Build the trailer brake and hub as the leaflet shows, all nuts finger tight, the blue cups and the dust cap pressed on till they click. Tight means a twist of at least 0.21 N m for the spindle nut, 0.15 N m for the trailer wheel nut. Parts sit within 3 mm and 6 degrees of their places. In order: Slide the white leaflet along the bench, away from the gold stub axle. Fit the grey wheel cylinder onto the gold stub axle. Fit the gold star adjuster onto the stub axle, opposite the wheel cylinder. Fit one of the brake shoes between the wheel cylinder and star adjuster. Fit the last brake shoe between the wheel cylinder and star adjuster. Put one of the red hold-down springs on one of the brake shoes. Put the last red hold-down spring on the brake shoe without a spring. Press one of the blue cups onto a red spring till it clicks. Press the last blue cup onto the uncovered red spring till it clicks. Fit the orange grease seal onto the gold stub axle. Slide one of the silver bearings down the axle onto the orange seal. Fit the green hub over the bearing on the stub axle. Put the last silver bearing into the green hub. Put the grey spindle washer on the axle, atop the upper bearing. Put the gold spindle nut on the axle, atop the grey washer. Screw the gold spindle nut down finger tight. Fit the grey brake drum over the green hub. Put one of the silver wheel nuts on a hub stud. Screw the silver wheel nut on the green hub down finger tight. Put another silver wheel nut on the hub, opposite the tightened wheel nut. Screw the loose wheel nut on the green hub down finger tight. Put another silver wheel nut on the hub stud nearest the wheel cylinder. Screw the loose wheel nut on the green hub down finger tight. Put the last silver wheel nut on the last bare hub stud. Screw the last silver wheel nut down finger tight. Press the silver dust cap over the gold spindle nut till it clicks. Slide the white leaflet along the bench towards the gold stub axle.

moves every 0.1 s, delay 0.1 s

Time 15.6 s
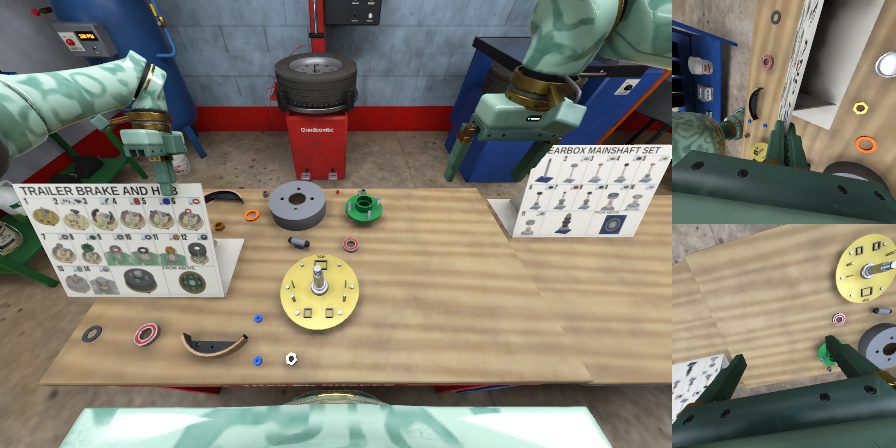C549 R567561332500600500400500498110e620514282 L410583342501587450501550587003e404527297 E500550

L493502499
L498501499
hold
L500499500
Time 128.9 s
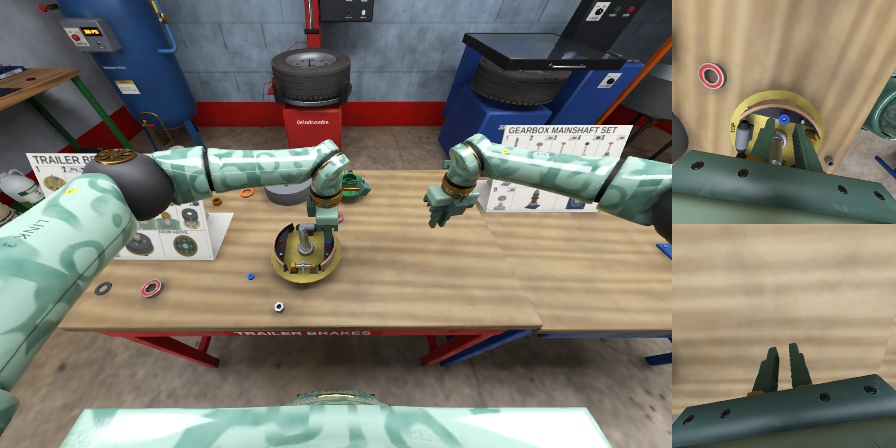C549 R572619353500600501599500517016e611544294 L497616340500600500504500400026e434547307 E500550

L490486496500500500506
L479473492
L467469489
L459474486e457486491
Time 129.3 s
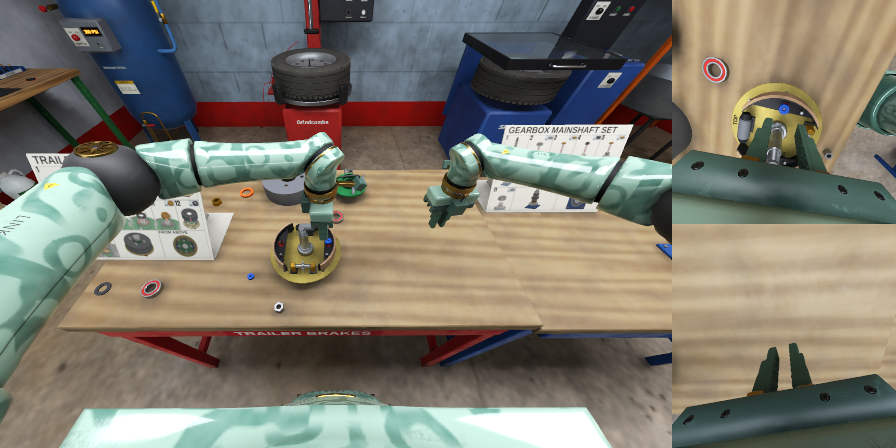C549 R572619353500600501599500517016e611544294 L493610339500600500503500400032e429544307 E500550

L453487484e453493486
L450501483e453500482
L452515484
L455526484
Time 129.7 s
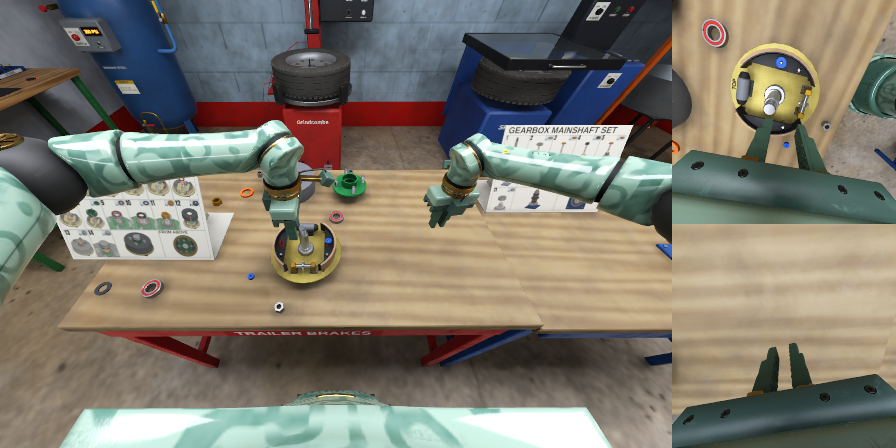C549 R572619353500600501599500517016e611544294 L475604332500600501503501400032e410540301 E500550

L458533485
L460534486
L460535486
L462535487
